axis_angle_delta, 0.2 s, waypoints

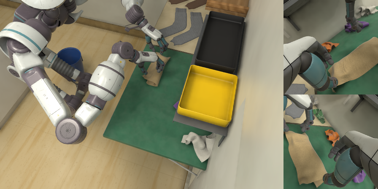R 696 20 900, 18 4 -98, 82 54 17, 50, tips 21 23 153, 30 93 155, 6 94 155. L 676 208 871, 29 -8 -95, -93 21 -30, 39, tips 21 -28 153, 30 -88 155, 6 -88 155. Base. Camera 931 -805 1918, -19 53 -83, 95 32 -1

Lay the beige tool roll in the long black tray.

right position: 0.3 0.1 0.1; rotation: 0.07 0.61 -0.79 3.5; gripper: 5.4; thumb: 0.0 -0.2 0.0; index: 0.0 0.1 0.0; middle: 0.0 0.1 0.0
left position: 0.8 0.2 0.5; rotation: 0.24 0.89 0.38 3.9; gripper: 4.3; thumb: 0.0 0.1 0.0; index: 0.0 -0.2 0.0; middle: 0.0 -0.1 0.0
base: 0.0 0.0 0.0
